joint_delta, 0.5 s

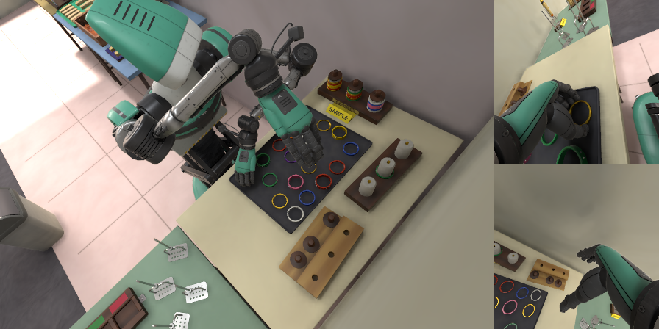R joints 133 6 -76 52 -106 102 -128, 585 -17 472, 0 0 -100, 99 -17 0, 96, tips 15 -12 123, 21 106 124, 4 106 125, -13 107 122, -28 104 102. L joints 79 44 -94 135 47 -55 34, 316 -31 18, -1 -2 -100, -41 91 -1, 54, tips 15 -11 124, 21 -80 126, 4 -80 126, -12 -77 121, -27 -78 109. Torso joints 203. Base. Camera 816 -288 985, -46 26 -85, 73 66 -20

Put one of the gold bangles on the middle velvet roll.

R501500500500500501500500 L522510520505546488488485t500497500i500502500m500501500r500504500l500502500 B500500500
